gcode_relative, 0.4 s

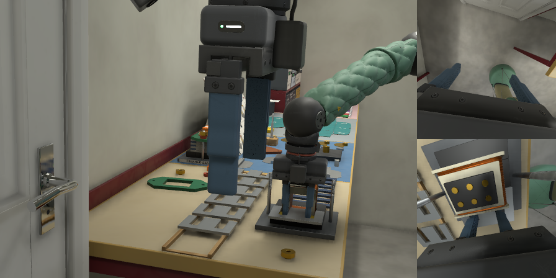R 620 -236 48, 0 0 -100, -100 0 0, 38. L 605 471 320, 0 0 -100, 0 -100 0, 110. Base. Camera 518 893 422, 26 -95 -19, -96 -27 4

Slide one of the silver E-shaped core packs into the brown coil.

T1 G91 G1 X0.1 Y-16.8 Z-0.2 A0.0 B0.0 C0.0 S27.5
T2 G91 G1 X0.0 Y-1.2 Z0.5
